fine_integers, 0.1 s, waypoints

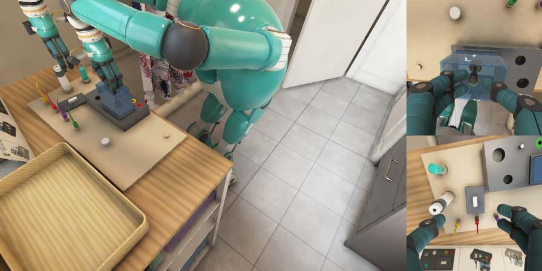R 573 -198 1019, -1 0 -100, -11 99 0, 73, tips 0 -50 146, 12 40 147, -12 41 147. L 490 -24 995, -4 7 -100, 21 -97 -8, 19, tips 0 19 146, 12 -17 147, -12 -16 146. Base. Camera 646 604 1451, -43 -49 -76, -78 62 4
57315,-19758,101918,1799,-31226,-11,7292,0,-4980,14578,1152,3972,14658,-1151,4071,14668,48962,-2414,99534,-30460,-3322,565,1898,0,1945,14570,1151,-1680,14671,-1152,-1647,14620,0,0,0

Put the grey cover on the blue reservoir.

59294,-19441,90890,1806,-31326,14,3563,0,-2743,14581,1151,2373,14665,-1152,2375,14677,44932,7599,103897,-30533,-3341,548,1733,0,1790,14570,1151,-1701,14684,-1152,-1696,14624,29,0,-6
